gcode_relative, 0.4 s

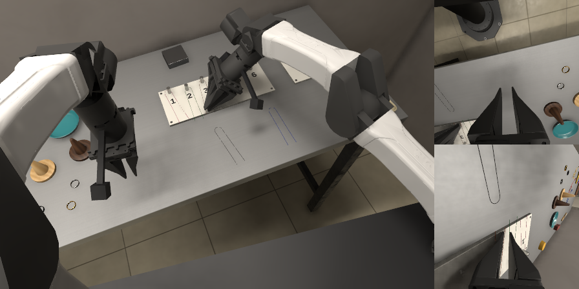R 525 53 22, -1 73 -68, 1 68 73, 10. L 339 247 113, 1 0 -100, 0 100 0, 18. Camera 57 104 627, 50 -7 -86, -23 -97 -6

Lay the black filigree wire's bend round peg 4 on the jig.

T1 G91 G1 X-7.8 Y-3.8 Z10.2 A-0.2 B-0.2 C0.2 S5.5
T2 G91 G1 X0.0 Y0.0 Z0.0 A0.0 B0.0 C0.0 S17.4
